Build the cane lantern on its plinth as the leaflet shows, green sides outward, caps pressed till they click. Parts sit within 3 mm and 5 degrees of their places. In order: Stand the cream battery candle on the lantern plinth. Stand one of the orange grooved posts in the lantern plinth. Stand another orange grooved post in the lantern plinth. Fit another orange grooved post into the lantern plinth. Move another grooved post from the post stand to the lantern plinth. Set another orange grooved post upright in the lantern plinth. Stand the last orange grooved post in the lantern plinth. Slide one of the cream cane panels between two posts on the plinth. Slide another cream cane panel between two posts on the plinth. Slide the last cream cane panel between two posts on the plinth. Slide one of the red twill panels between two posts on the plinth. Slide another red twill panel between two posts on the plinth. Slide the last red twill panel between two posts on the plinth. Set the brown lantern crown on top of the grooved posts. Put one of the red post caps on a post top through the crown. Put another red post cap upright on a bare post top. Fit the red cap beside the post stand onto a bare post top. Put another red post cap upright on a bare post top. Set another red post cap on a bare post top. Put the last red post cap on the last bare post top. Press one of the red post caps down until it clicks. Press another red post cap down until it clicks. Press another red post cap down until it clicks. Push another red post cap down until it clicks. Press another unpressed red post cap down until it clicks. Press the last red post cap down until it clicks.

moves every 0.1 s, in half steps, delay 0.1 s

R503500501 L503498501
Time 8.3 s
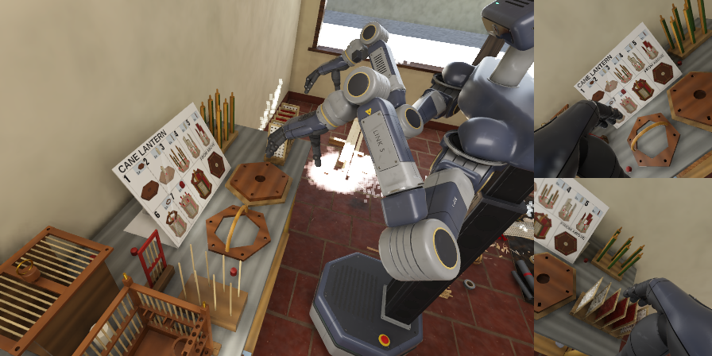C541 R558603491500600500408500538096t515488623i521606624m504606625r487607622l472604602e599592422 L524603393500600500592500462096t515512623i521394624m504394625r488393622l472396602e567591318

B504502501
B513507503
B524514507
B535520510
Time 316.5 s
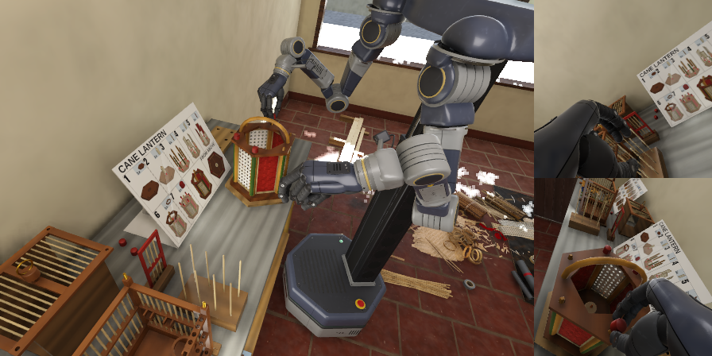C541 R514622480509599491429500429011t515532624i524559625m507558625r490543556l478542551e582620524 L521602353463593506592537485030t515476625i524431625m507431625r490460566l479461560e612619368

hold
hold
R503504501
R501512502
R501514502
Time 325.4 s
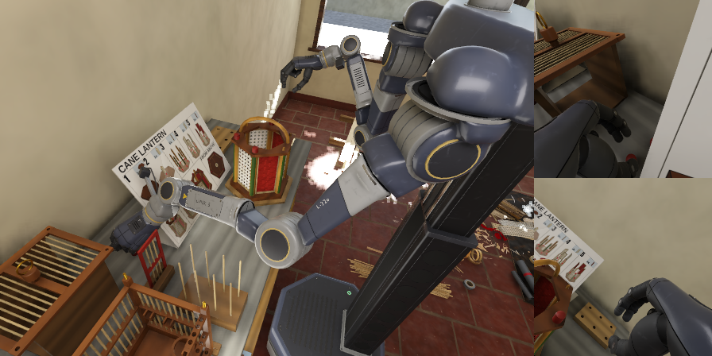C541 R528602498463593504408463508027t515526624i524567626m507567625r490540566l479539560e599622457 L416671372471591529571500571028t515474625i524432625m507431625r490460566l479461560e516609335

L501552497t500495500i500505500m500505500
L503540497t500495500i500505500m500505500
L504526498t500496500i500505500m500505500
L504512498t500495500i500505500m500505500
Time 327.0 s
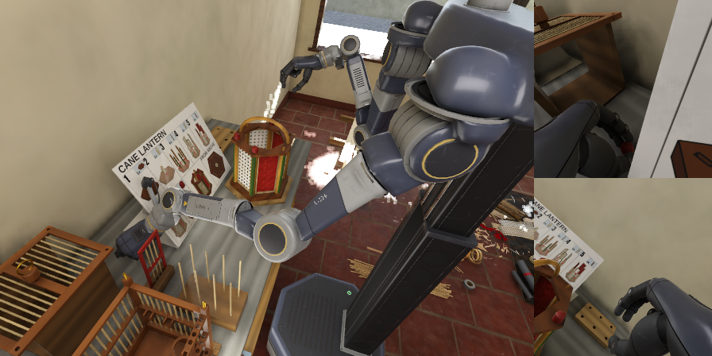C541 R528602498463593503408463508027t515526624i524567626m507567625r490540566l479539560e599622457 L416672372471591529572500570004t515462623i523443625m506442624r490460559l479460554e516610335

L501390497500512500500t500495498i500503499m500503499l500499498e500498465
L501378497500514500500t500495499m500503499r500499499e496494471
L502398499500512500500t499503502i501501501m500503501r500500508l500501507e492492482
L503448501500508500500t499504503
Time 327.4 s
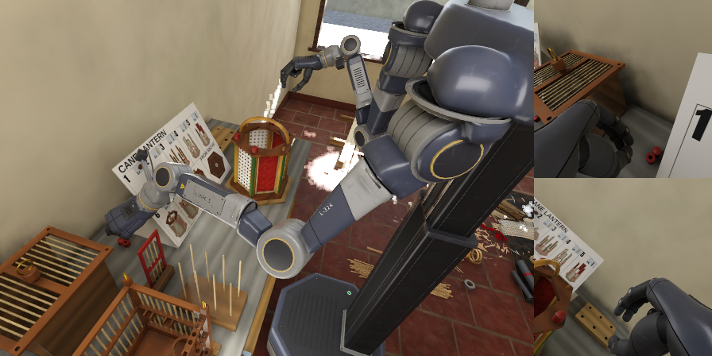C541 R528602498463593504408463508027t515526624i524567626m507567625r490540566l479539560e599622457 L416649372474591531577500563000t515458622i523445624m506445624r491460559l479460553e516609328

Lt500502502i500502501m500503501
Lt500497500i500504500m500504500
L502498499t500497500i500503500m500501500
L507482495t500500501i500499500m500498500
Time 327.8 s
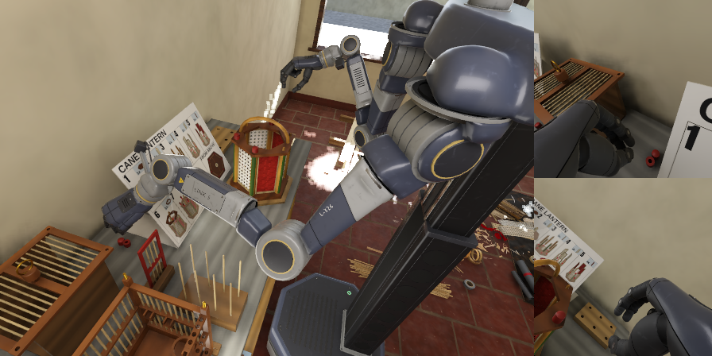C541 R528602498463593503408463508027t515526624i524567626m507567625r490540566l479539560e599622457 L416647372474591532578500562000t515459624i524448625m506448625r490459566l478461559e516609328

L511462489t500506500i500494500m500493500
L510454487t500510500i500488500m500489500
L510458487t500510499m500490500
L507472491t500507500
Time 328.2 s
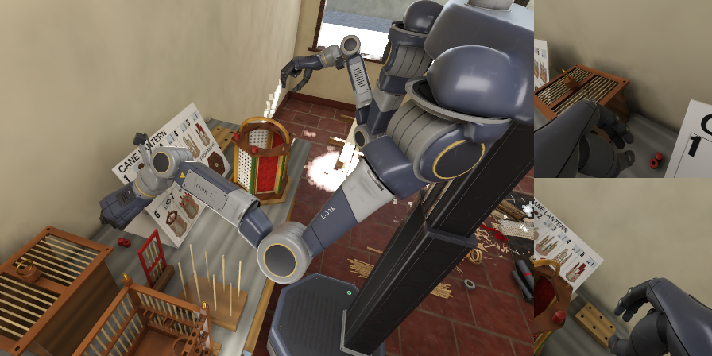C541 R528602498463593504408463508027t515526624i524567626m507567625r490540566l479539560e599622457 L418639370474591532578501562015t515468624i524438625m506438625r490459566l478461559e517609326

hold
hold
hold
hold
L502498499t500502501i500496501m500502499
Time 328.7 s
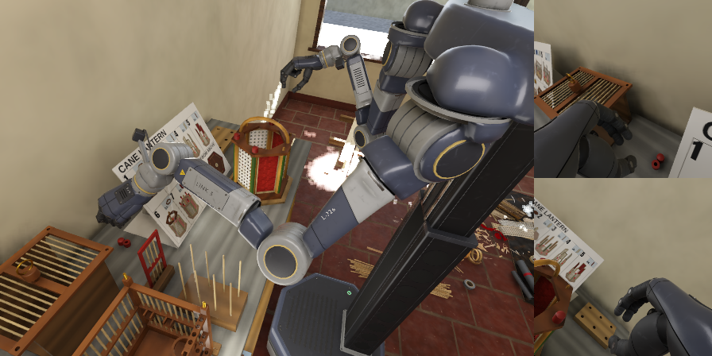C541 R528602498463593503408463508027t515526624i524567626m507567625r490540566l479539560e599622457 L419638369474591532578500562020t515471624i524436625m506435625r490459566l478461559e517609326

Lt500512502i499485503m499511491
Lt500527502i496472502m499521473
Lt501533499i493467498m499517463
Lt500528496i493475495m501509465
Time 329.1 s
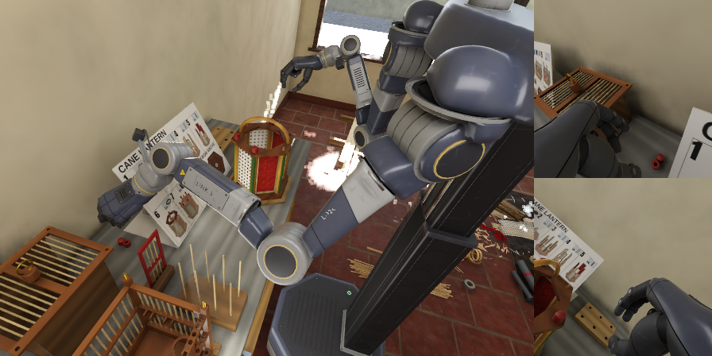C541 R528602498463593504408463508027t515526624i524567626m507567625r490540566l479539560e599622457 L419637369474591532578500562049t515496627i520408628m505456598r490459566l478461559e517609326

Lt500516496i495487496m501501478
Lm501500489
Lm500499495
L502498499t500496501i500501500
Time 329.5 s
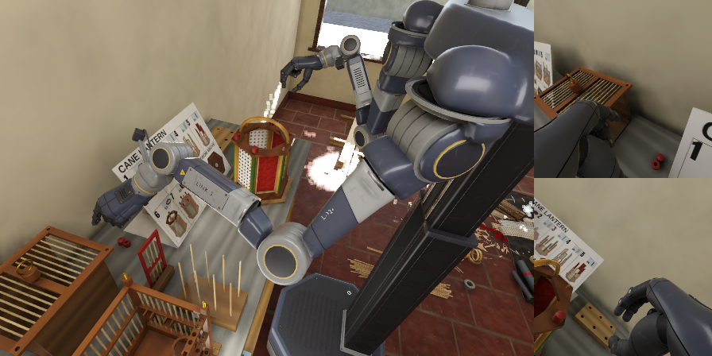C541 R528602498463593504408463508027t515526624i524567626m507567625r490540566l479539560e599622457 L419637369474591532578500562071t515512623i515394624m506457575r490459566l478461559e517609326

L489492500t500485502i500509502
L470482500503498501500t500484501i500514501
L459478500503498503500t500488500i500515501
L457476501505498502500t500491500i500512500
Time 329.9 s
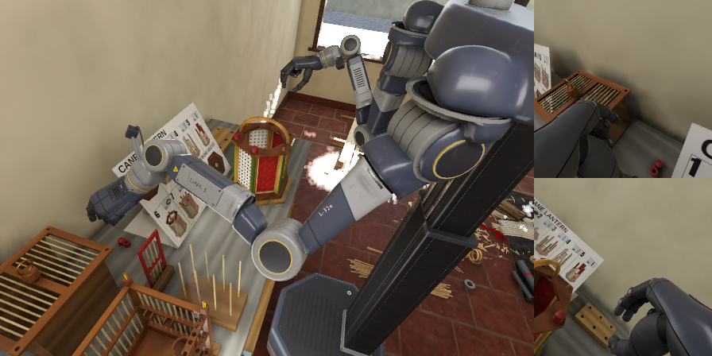C541 R528602498463593504408463508027t515526624i524567626m507567625r490540566l479539560e599622457 L413635370473591533578500563048t515496625i515409625m506456574r490459566l478461559e512606327

L459476500506496504500t500487500i500512500
L459476500506496504500t500486500i500512500
L459480500506496504500t500489500i500512500
L457482501507496506500t500491500i500511500e472468510
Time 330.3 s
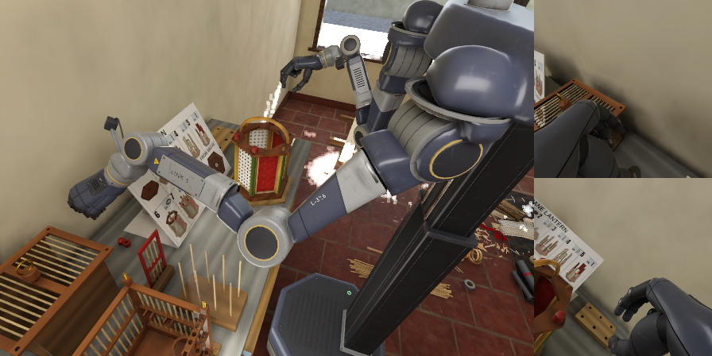C541 R528602498463593504408463508027t515526624i524567626m507567625r490540566l479539560e599622457 L403630370471589536576499565026t515481625i515424625m506456574r490459566l478461559e506600330

L463500505508494508500t500500499i500503500
L475520508509494507500t500502500i499501500
L489538511509494507500t501501500i500501500
L502544510509494507500t500494499i500506499
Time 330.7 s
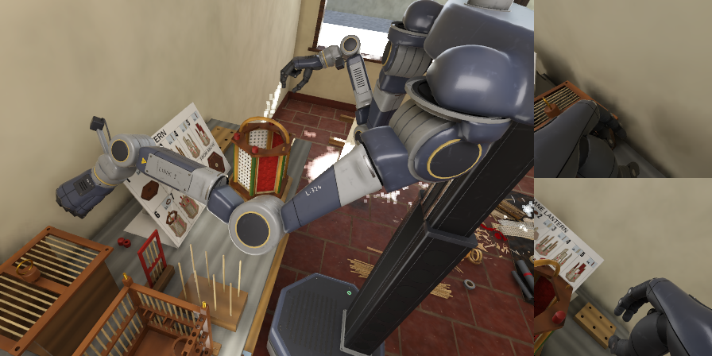C541 R528602498463593504408463508027t515526624i524567626m507567625r490540566l479539560e599622457 L396634372465585540573498568023t515480624i515428626m506456574r490459566l478461559e504598333

L509548507509494505500t500495500i500503500
L510546509507494506500t500497500i500503500
L511548511507496506500t500501500i500499500
L510548509506496504500t500499500
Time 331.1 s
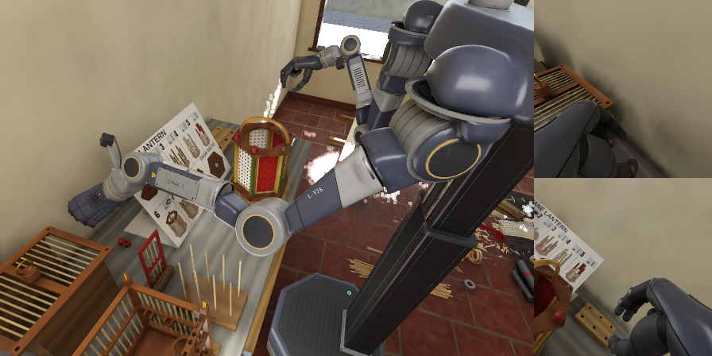C541 R528602498463593504408463508027t515526624i524567626m507567625r490540566l479539560e599622457 L398644375460581543571497571017t515476624i515432625m506456574r490459566l478461559e507602335

L510548509504496505500
L510546509504498505500t500499500
L514546507503498503500
L516544506
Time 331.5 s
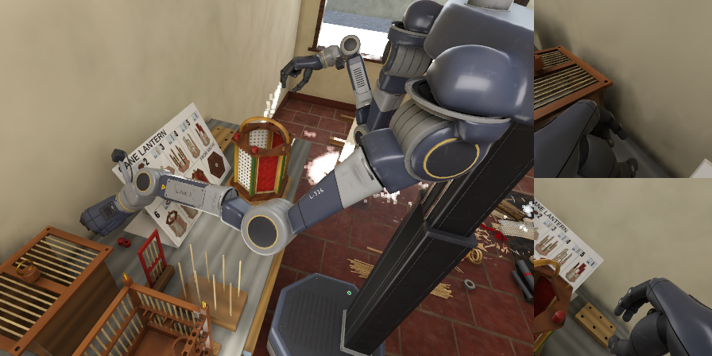C541 R528602498463593504408463508027t515526624i524567626m507567625r490540566l479539560e599622457 L399655377457578545569497572016t515475624i515431625m506456574r490459566l478461559e510604337

L520542507501498502500
L523536503
L522528501
L519522498
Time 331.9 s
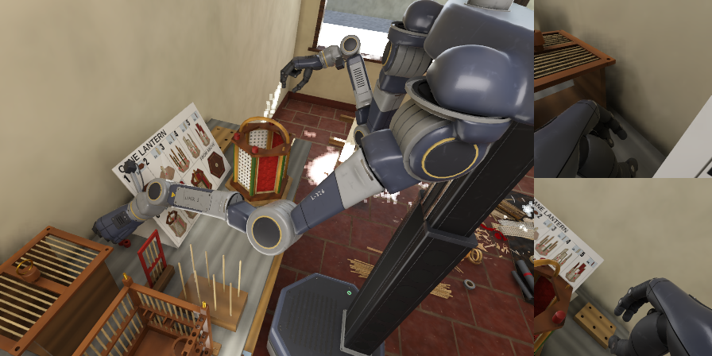C541 R528602498463593504408463508027t515526624i524567626m507567625r490540566l479539560e599622457 L403662378456578545569497573016t515475624i515431625m506456574r490459566l478461559e512606338

L513512499
hold
hold
L506514498t500501500
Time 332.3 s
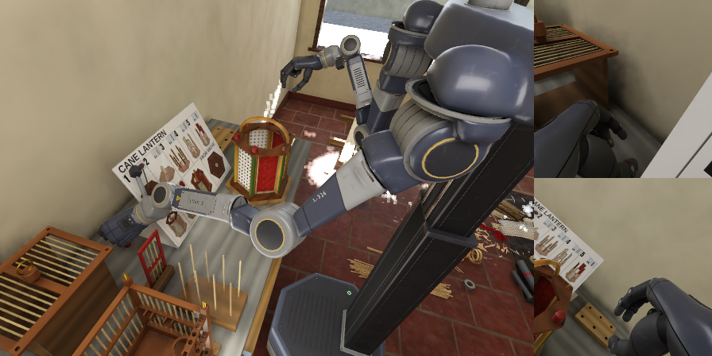C541 R528602498463593504408463508027t515526624i524567626m507567625r490540566l479539560e599622457 L405665378456578545569497573016t515475624i515431625m506456574r490459566l478461559e513607338

L509528496
L511534495
L508532494
L508528494
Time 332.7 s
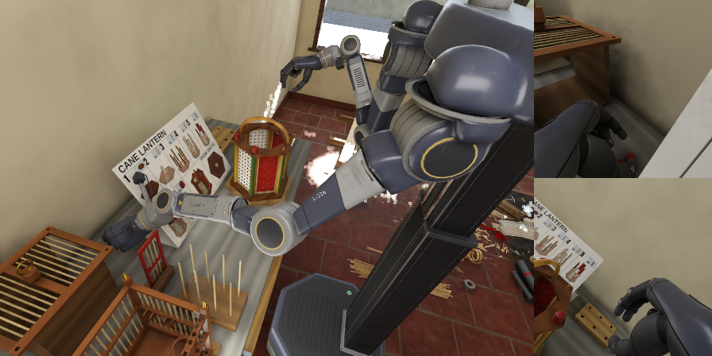C541 R528602498463593504408463508027t515526624i524567626m507567625r490540566l479539560e599622457 L406672377456578545569497573017t515476624i515431625m506456574r490459566l478461559e514607339

L507522497
L507520497
L506514498
L506506498
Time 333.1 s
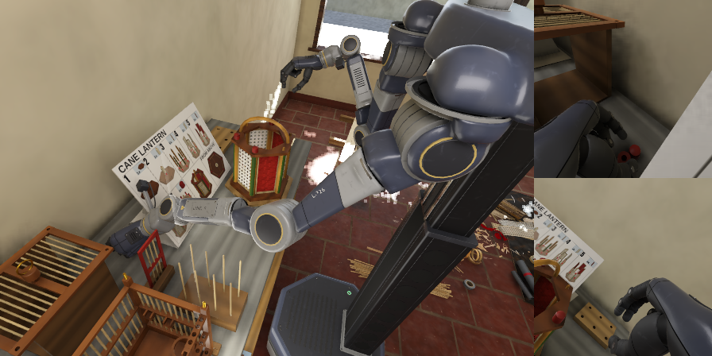C541 R528602498463593504408463508027t515526624i524567626m507567625r490540566l479539560e599622457 L407677377456578545569497573017t515476624i515431625m506456574r490459566l478461559e513607341

L504500498
hold
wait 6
L504504498
L506512498
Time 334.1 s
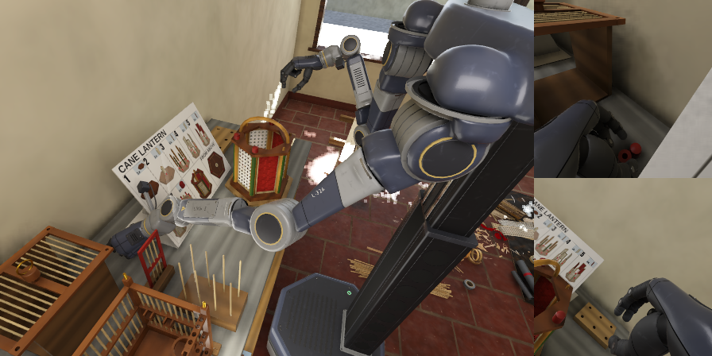C541 R528602498463593503408463508027t515526624i524567626m507567625r490540566l479539560e599622457 L408677377456578545569497573017t515476624i515431625m506456574r490459566l478461559e513607341

L506514498
L506512498
L506510498
L506510498
